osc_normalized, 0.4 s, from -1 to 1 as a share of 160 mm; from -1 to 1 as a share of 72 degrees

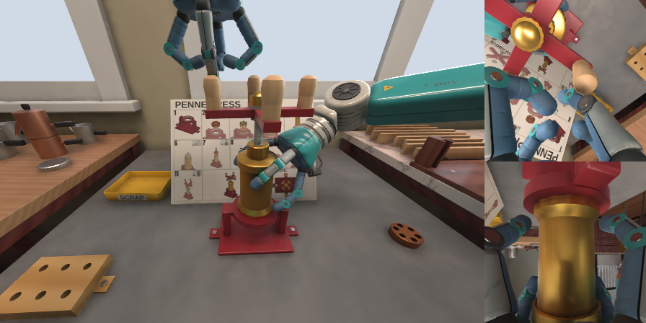R 413 -30 135, -31 76 -57, -81 10 58, 92, tips 0 -53 123, 53 0 123, 0 53 124, -53 0 123. L 432 39 301, 1 0 -100, -100 8 -1, 4, tips 0 -2 122, 19 0 91, 0 -19 91, -19 0 91. Base. Head 0 28. Camera 168 0 309, 88 0 -47, 0 -100 0

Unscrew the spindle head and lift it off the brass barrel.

[0.005, 0.001, 0.003, 0.000, 0.000, 0.000, -0.44, 0.000, 0.000, 0.000, 0.000, 0.000, 0.000, 0.000, 0.000, 0.000, 0.000, 0.000, 0.000, -0.481, -0.244, 0.000, 0.000, 0.000, 0.000, 0.90, 0.000, 0.007, 0.003, 0.000, 0.000, 0.000, 0.000, 0.000, 0.000, 0.000, 0.000, 0.000, 0.000, 0.000, 0.000, 0.000, 0.000]
